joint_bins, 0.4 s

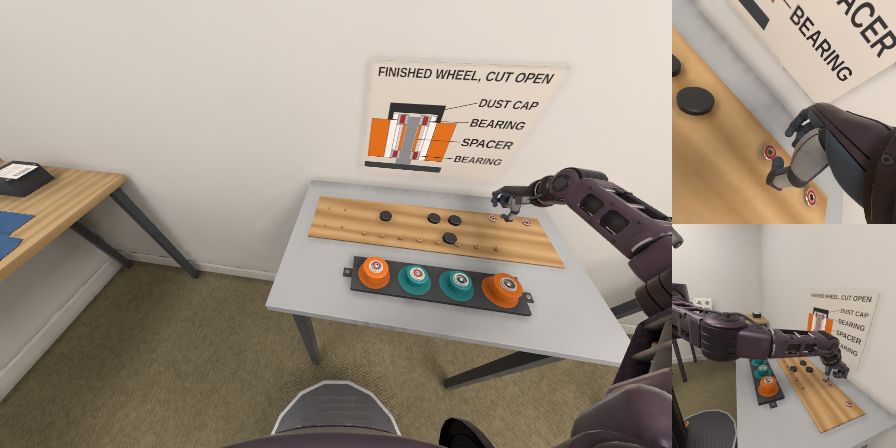R joints 75 63 -82 58 93 -46 -10, 582 -463 896, 0 1 -100, 100 3 0, 20, tips 14 17 91, 14 62 92, 5 36 62, -8 33 55, -18 34 49. Torso joints 640. Base. Camera 130 -3 1359, 66 1 -75, 1 -100 0

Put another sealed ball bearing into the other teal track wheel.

127 127 128 126 126 130 132 62 128 128 128 128 128 128 128 128 128 128 128 128 128 128 128 128 128 128 128
